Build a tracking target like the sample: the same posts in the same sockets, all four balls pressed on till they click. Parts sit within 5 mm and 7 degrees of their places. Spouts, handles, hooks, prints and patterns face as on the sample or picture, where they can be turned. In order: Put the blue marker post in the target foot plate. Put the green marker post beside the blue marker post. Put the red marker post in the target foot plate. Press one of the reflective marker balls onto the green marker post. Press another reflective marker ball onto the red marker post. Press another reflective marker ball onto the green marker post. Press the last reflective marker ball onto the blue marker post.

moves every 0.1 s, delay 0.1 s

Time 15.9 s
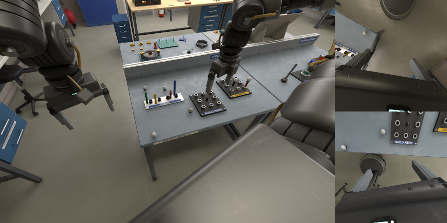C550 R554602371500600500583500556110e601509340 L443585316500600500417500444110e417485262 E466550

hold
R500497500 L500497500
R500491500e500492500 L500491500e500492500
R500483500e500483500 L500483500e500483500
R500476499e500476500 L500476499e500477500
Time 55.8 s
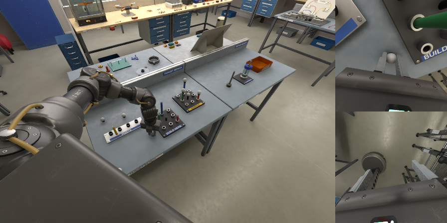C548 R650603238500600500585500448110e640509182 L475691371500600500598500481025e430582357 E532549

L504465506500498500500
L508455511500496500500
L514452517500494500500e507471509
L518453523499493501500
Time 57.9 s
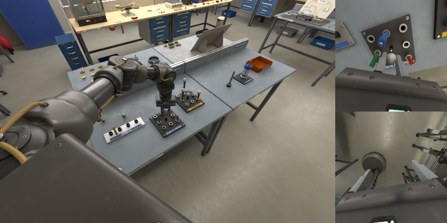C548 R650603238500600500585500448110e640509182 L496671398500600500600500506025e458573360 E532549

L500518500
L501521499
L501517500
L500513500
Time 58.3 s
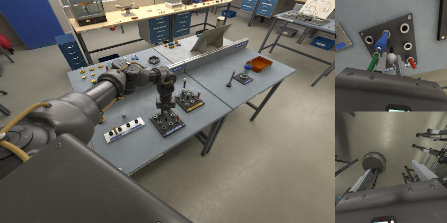C548 R650603238500600500585500448110e640509182 L497677398500600500600500506025e460577359 E532549

L499511500
hold
L499504500
hold
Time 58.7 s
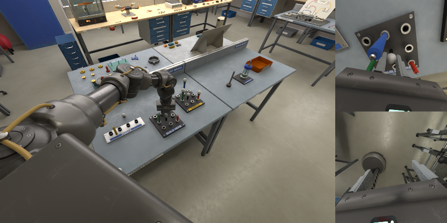C548 R650603238500600500585500448110e640509182 L497680398500600500600500506025e463580358 E532549

hold
L499501499
L499499499
hold
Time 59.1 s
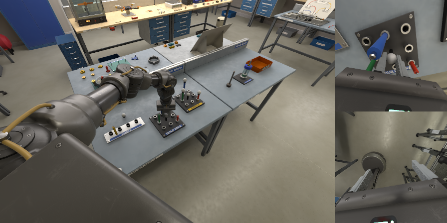C548 R650603238500600500585500448110e640509182 L497680398500600500600500506025e462579358 E532549

hold
hold
L499499499500500500511
hold
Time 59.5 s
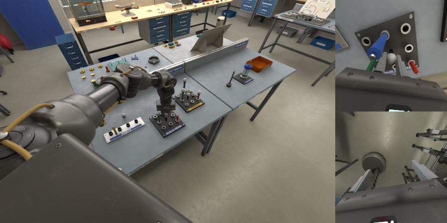C548 R650603238500600500585500448110e640509182 L497680398500600500600500506025e462579358 E532549

hold
hold
L500498500
L500490500
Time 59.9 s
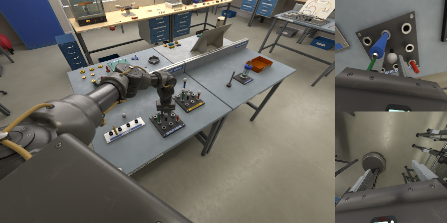C548 R650603238500600500585500448110e640509182 L497680398500600500600500506036e462579358 E532549

L500479500500500500509
L499463501
L497451500
L494444501
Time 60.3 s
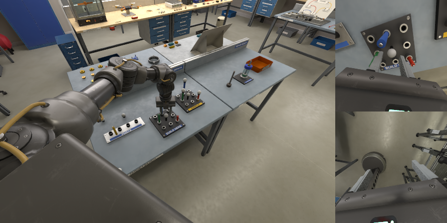C548 R650603238500600500585500448110e640509182 L496669398500600500600500506045e458574360 E532549

L490443501e479458508
L482447503e477455506
L472454504e472458504
L460471505e465473501
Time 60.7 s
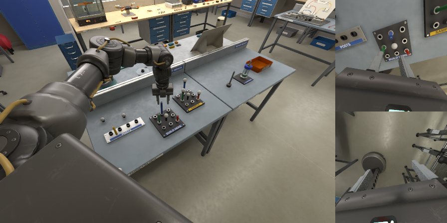C548 R650603238500600500585500448110e640509182 L491648399500600501600500506045e448558364 E532549

L452488506e461488498
L447507507e462499497
L447519507e465508495
L449526507
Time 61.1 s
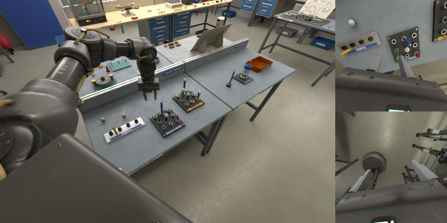C548 R650603238500600500585500448110e641509182 L472645401500600500600500506045e433551363 E532549

L451529506
L452529507
L452529507
L451530507
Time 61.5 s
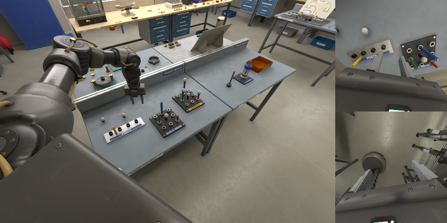C548 R650603238500600500585500448110e640509182 L452656404500600500600500506045e422557360 E532549

L451531506
L454532506
L456531506
L465528505
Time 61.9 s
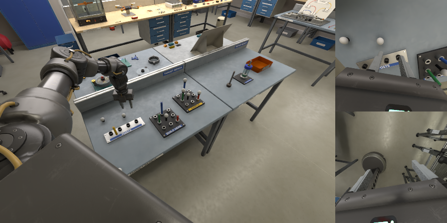C548 R650603238500600500585500448110e641509182 L433669407500600500600500506045e416564358 E532549

L475524504
L486519502
L493512501
L497506500
